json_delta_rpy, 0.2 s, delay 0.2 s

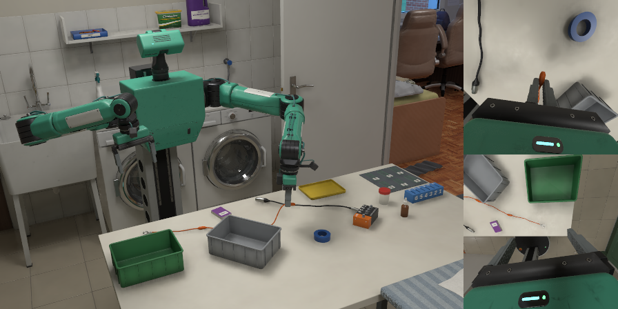R 548 -303 324, 3 7 -100, 2 -100 -7, 110. L 728 192 103, 1 -7 -100, 83 -55 5, 10. Camera 2013 -737 953, -81 44 -38, 50 87 -5

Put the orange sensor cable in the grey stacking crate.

{"right": {"position": {"x": -2.3, "y": 0.0, "z": 26.4}, "rotation": {"roll": 1.7, "pitch": -0.6, "yaw": 0.6}}, "left": {"position": {"x": -18.6, "y": -34.4, "z": 28.5}, "rotation": {"roll": -2.5, "pitch": -0.9, "yaw": -3.2}, "grip": 0.00}}
